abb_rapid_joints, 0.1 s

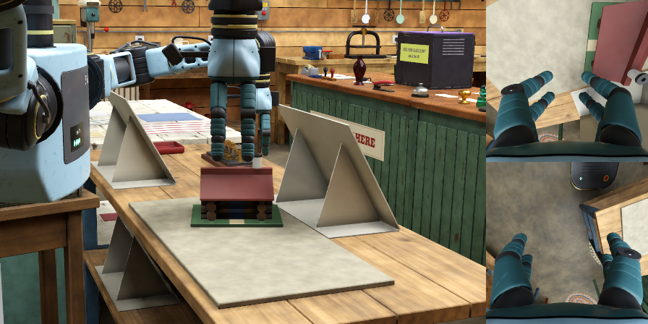R joints -8 132 30 115 -45 86 128, 376 -257 349, 0 0 -100, 0 100 0, 112, tips 19 -66 131, 19 66 131, -19 66 131, -19 -66 131. L joints 91 82 -80 107 -88 100 116, 423 408 221, 1 2 -100, -3 100 1, 40, tips 19 28 131, 19 -28 131, -19 -28 131, -19 27 131. Torso joints 674. Base. Camera 384 -1210 516, 1 98 -20, 100 0 1
T_ROB_R: MoveAbsJ [-8.3,132.1,29.6,115.3,-45.3,86.0,128.1], vmax, fine, tool0;
T_ROB_R: g_MoveTo 111.7;
T_ROB_R: Set_thumb [18.6,-65.9,131.2];
T_ROB_R: Set_index [18.6,65.7,131.2];
T_ROB_R: Set_middle [-18.6,65.7,131.2];
T_ROB_R: Set_ring [-18.6,-65.7,131.2];
T_ROB_L: MoveAbsJ [90.7,82.3,-80.3,106.9,-88.0,99.6,116.2], vmax, fine, tool0;
T_ROB_L: g_MoveTo 40.1;
T_ROB_L: Set_thumb [18.5,28.1,130.9];
T_ROB_L: Set_index [18.6,-28.2,131.1];
T_ROB_L: Set_middle [-18.6,-27.8,131.0];
T_ROB_L: Set_ring [-18.6,27.5,130.8];
Set_torso [674.2];
Set_base [0.0,0.0,0.0];

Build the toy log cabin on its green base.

T_ROB_R: MoveAbsJ [-8.2,132.1,29.7,115.1,-45.2,86.3,128.0], vmax, fine, tool0;
T_ROB_L: MoveAbsJ [94.8,77.4,-83.1,115.2,-84.5,99.7,129.7], vmax, fine, tool0;
T_ROB_L: g_MoveTo 40.5;
T_ROB_L: Set_thumb [18.5,28.1,130.7];
T_ROB_L: Set_index [18.6,-28.0,131.1];
T_ROB_L: Set_ring [-18.6,27.8,130.8];
Set_torso [671.9];
Set_base [0.0,-0.2,0.0];
